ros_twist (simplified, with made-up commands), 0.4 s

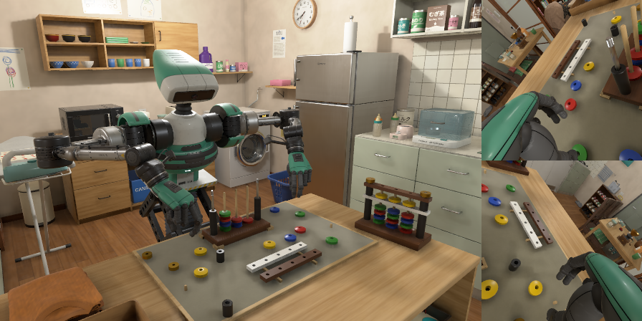R 548 -259 147, 0 0 -100, 86 50 1, 46, tips 15 16 124, 23 77 125, 7 77 126, -10 41 66, -21 39 59. L 472 217 117, -1 -1 -100, -86 51 0, 50, tips 15 -14 125, 24 -79 126, 6 -79 126, -10 -41 66, -21 -40 59. Base. Camera 1298 -607 557, -78 56 -27, 59 81 -2

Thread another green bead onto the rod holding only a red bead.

right_twist: {linear: {x: 0.000, y: 0.000, z: 0.000}, angular: {x: 0.00, y: 0.00, z: 0.00}}
right_gripper: {position: 0.046}
right_thumb: {thumb_x: 0.000, thumb_y: 0.000, thumb_z: 0.000}
right_index: {index_x: 0.000, index_y: 0.000, index_z: 0.000}
right_middle: {middle_x: 0.000, middle_y: 0.000, middle_z: 0.000}
right_ring: {ring_x: 0.000, ring_y: 0.000, ring_z: 0.000}
right_little: {little_x: 0.000, little_y: 0.000, little_z: 0.000}
left_twist: {linear: {x: 0.011, y: 0.053, z: -0.129}, angular: {x: 0.01, y: 0.00, z: 0.02}}
left_gripper: {position: 0.050}
left_thumb: {thumb_x: 0.000, thumb_y: 0.000, thumb_z: 0.000}
left_index: {index_x: 0.000, index_y: 0.000, index_z: 0.000}
left_middle: {middle_x: 0.000, middle_y: 0.000, middle_z: 0.000}
left_ring: {ring_x: 0.000, ring_y: 0.000, ring_z: 0.000}
left_little: {little_x: 0.000, little_y: 0.000, little_z: 0.000}
cmd_vel: {linear: {x: 0.000, y: 0.000}, angular: {z: 0.000}}
